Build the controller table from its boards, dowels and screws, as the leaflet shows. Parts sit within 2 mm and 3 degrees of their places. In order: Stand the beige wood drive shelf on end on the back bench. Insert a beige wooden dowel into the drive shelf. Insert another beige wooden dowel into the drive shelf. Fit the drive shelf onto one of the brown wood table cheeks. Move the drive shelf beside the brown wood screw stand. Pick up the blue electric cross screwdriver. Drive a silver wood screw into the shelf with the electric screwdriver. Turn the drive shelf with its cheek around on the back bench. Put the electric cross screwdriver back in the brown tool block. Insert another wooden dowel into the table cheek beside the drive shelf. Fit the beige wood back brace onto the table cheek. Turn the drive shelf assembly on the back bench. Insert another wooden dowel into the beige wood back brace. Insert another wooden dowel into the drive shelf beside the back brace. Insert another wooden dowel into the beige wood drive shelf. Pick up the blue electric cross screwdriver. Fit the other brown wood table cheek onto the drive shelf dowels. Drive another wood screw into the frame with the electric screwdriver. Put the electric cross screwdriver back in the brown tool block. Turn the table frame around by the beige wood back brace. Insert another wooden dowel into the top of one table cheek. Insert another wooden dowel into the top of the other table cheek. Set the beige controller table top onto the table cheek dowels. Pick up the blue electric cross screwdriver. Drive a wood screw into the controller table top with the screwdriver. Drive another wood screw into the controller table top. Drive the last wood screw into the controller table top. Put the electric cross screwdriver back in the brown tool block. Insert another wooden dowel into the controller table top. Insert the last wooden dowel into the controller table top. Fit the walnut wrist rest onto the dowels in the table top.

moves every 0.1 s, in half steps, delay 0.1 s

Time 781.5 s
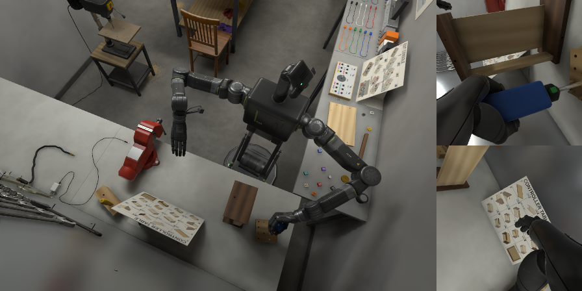C566 R451761377483599499507500400096t515469612i521624612m504624614r488624610l471620589e446746470 L565792268457553427586501450010t515469623i521436625m504451623r488447621l473444609e674757326

hold
hold
hold
hold
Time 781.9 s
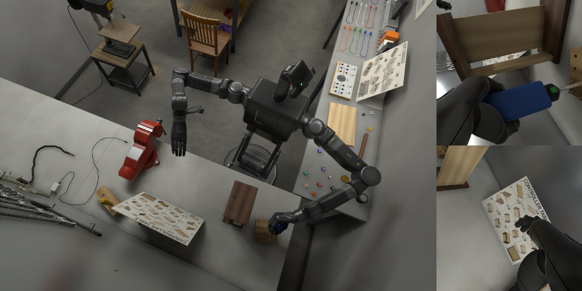C566 R451761377483599499507500400096t515469612i521624612m504624614r488624610l471620589e446746470 L565792268457553427586501450010t515469623i521436625m504451623r488447621l473444609e674757326

L500484500
L500464500
L499442501
L496432507
